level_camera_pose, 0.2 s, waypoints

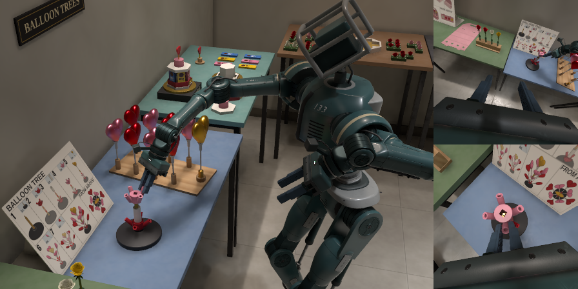R -244 1023 1430, -38 87 -32, -64 0 77, 14. L 169 733 1021, -78 62 10, 13 0 99, 55. Base. Camera 1217, 0 51 86, 100 -1 0
R439756607462587468436500577014 L542683505422562510513500599055 B500500500

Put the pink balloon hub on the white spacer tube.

R439757607462587468435500576009
